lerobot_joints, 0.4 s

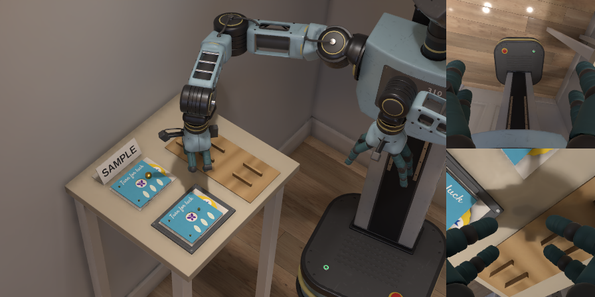R joints 51 81 -44 101 -95 98 -22, 433 -443 53, 1 0 -100, -77 -64 -1, 43, tips 19 -28 113, 19 31 117, -19 33 118, -19 -31 117. L joints 115 17 -83 102 -64 98 -1, 348 -11 204, 0 0 -100, 0 -100 0, 112, tips 19 66 131, 19 -66 131, -19 -66 131, -19 66 131. Torso joints 618. Base. Camera 1484 165 1496, -59 -30 -75, -47 88 2
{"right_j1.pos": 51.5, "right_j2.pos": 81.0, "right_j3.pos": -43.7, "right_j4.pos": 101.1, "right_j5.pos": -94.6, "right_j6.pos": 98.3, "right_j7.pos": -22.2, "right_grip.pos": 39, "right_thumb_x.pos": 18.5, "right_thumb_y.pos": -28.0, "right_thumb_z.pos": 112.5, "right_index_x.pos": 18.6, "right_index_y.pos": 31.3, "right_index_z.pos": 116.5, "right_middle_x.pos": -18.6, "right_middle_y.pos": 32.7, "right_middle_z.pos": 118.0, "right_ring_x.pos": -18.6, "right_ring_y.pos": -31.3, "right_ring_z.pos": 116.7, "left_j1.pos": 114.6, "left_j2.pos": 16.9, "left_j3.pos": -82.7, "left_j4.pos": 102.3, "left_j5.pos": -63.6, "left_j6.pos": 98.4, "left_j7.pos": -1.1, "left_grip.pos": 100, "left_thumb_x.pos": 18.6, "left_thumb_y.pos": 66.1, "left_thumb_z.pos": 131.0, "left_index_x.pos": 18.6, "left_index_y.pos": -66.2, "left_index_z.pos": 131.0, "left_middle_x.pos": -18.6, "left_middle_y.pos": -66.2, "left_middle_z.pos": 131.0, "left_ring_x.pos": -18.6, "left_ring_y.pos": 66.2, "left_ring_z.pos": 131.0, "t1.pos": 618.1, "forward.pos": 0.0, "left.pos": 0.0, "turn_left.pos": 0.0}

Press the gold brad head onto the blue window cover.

{"right_j1.pos": 45.7, "right_j2.pos": 111.3, "right_j3.pos": -52.9, "right_j4.pos": 115.1, "right_j5.pos": -78.8, "right_j6.pos": 78.9, "right_j7.pos": 0.6, "right_grip.pos": 25, "right_thumb_x.pos": 18.6, "right_thumb_y.pos": -21.3, "right_thumb_z.pos": 109.6, "right_index_x.pos": 18.6, "right_index_y.pos": 23.5, "right_index_z.pos": 109.1, "right_middle_x.pos": -18.6, "right_middle_y.pos": 24.8, "right_middle_z.pos": 109.6, "right_ring_x.pos": -18.6, "right_ring_y.pos": -24.5, "right_ring_z.pos": 109.4, "left_j1.pos": 114.6, "left_j2.pos": 16.9, "left_j3.pos": -82.7, "left_j4.pos": 102.2, "left_j5.pos": -63.6, "left_j6.pos": 98.4, "left_j7.pos": -1.2, "left_grip.pos": 100, "left_thumb_x.pos": 18.6, "left_thumb_y.pos": 66.1, "left_thumb_z.pos": 131.0, "left_index_x.pos": 18.6, "left_index_y.pos": -66.2, "left_index_z.pos": 131.0, "left_middle_x.pos": -18.6, "left_middle_y.pos": -66.2, "left_middle_z.pos": 131.0, "left_ring_x.pos": -18.6, "left_ring_y.pos": 66.2, "left_ring_z.pos": 131.0, "t1.pos": 618.1, "forward.pos": 0.0, "left.pos": 0.0, "turn_left.pos": 0.0}
